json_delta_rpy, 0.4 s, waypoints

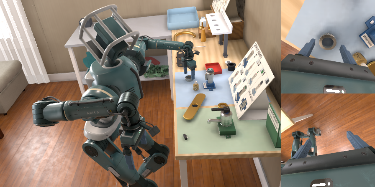R 317 -450 327, 0 0 -100, 0 -100 0, 110. L 278 554 40, 0 1 -100, 71 -71 -1, 78. Base. Camera 645 -1052 1023, -35 75 -55, 93 34 -13

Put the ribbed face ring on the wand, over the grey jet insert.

{"right": {"position": {"x": 0.1, "y": -0.1, "z": -0.1}}, "left": {"position": {"x": 0.2, "y": 1.1, "z": -28.4}, "rotation": {"roll": -0.2, "pitch": 0.3, "yaw": 0.4}}, "base": {"forward": -0.1, "left": 0.0, "turn_left": 0.0}}
